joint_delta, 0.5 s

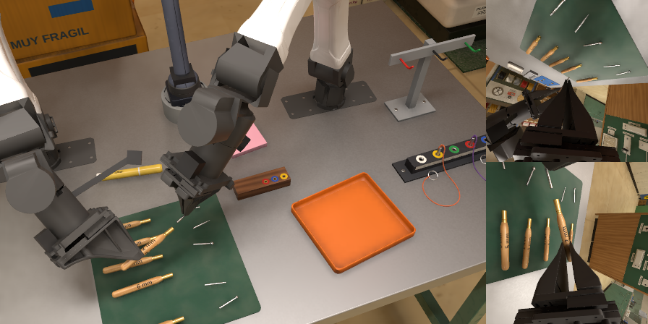R joints 10 -13 141 9 72 75, 373 -152 85, 58 42 -70, 61 35 71, 10. L joints 49 13 103 25 77 -1, 323 -59 92, 23 -61 -76, 84 52 -17, 2. Camera 806 -100 767, -62 17 -76, 28 96 -1

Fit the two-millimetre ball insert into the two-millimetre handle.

R500500500500497506490 L500500500493504499498
